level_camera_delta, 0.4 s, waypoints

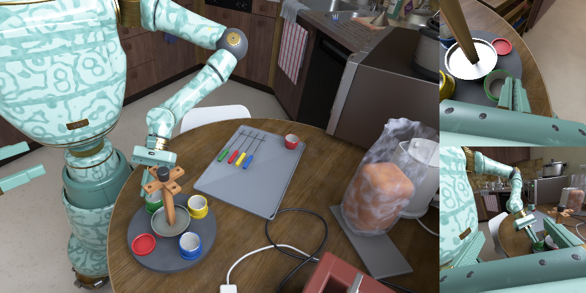R -391 386 420, 72 7 69, 69 -11 -71, 110. L -193 577 493, -19 68 -70, -97 0 26, 5. Base. Camera 648, 1 64 77, 100 -1 0

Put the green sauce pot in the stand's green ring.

R500500500 L500510499500500500495
